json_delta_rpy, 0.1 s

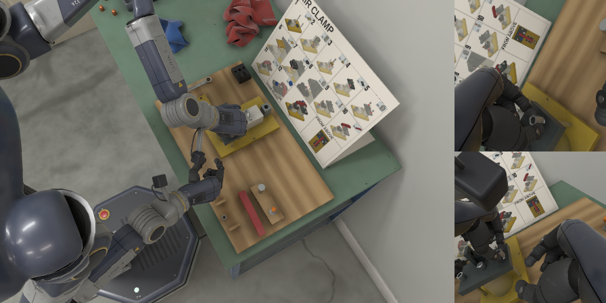R 373 -89 139, 50 73 -47, 83 -56 0, 10, tips 15 29 124, 15 64 125, 6 43 74, -10 40 66, -21 39 59. L 465 -38 122, 9 20 -98, -91 42 1, 0, tips 16 -36 124, 16 -59 125, 7 -43 72, -10 -40 63, -21 -39 57. Base. Camera 267 -411 1049, 16 33 -93, 88 -48 -2

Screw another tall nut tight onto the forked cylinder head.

{"left": {"position": {"x": 0.5, "y": -0.2, "z": -0.7}, "rotation": {"roll": 0.1, "pitch": -0.1, "yaw": -10.8}, "index": {"index_x": -0.7, "index_y": 1.4, "index_z": -0.2}, "middle": {"middle_x": 0.0, "middle_y": 0.0, "middle_z": -1.3}, "ring": {"ring_x": 0.0, "ring_y": 0.0, "ring_z": -1.3}, "little": {"little_x": 0.5, "little_y": 0.0, "little_z": -1.3}}}
